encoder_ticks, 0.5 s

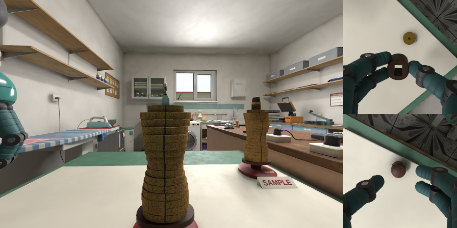R joints 106 106 -99 139 91 -69 -68, 320 -335 72, -2 1 -100, -51 86 2, 39, tips 0 -29 146, 12 28 147, -12 27 147. L joints 124 96 -97 134 105 -79 9, 360 275 157, -1 0 -100, -62 79 0, 20, tips 0 18 146, 12 -18 146, -12 -19 147. Torso joints 428. Base. Head -1 0. Camera 192 -2 235, 100 -2 0, -2 -100 0
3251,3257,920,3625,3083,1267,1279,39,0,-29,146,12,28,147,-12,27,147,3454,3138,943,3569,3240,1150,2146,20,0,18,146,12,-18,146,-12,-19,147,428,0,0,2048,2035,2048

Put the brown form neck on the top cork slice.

3252,3259,921,3626,3084,1267,1278,39,0,-28,146,12,27,147,-12,27,147,3578,2922,1010,3464,3378,1090,2520,5,0,9,142,12,-12,144,-12,-12,145,427,0,0,2048,2035,2047
